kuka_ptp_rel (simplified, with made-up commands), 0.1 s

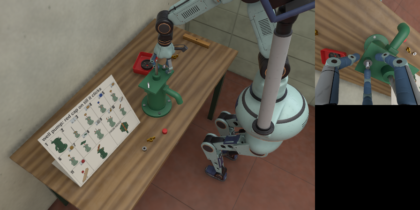R joints -24 13 106 -5 52 -63, 398 183 950, -1 0 -100, -1 100 0, 44, tips 0 -29 146, 25 15 146, -27 15 146. Torso joints 210. Base. Camera -79 982 1897, 32 -50 -80, -84 -54 0

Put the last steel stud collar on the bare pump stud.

PTP_REL {A1 -0.03, A2 -0.25, A3 -0.19, A4 0.03, A5 0.44, A6 -0.02}
GRIP(44.0)
SET_middle({middle_x 1.6, middle_y -1.0, middle_z 0.0})
